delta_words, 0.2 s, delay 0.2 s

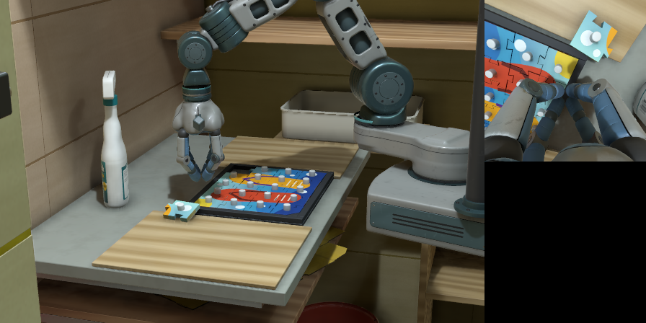R -96 536 1632, 2 100 3, -76 -1 65, 10, tips 0 -15 158, 15 0 158, 0 14 158, -14 0 158. Base. Camera 614, 0 30 95, 100 2 0

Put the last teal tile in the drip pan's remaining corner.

R left 41 up 11 near 87 tipaway 11 cw 27 tipright 2 open 13t500493499i506500499m500507499r493500499 B500500500
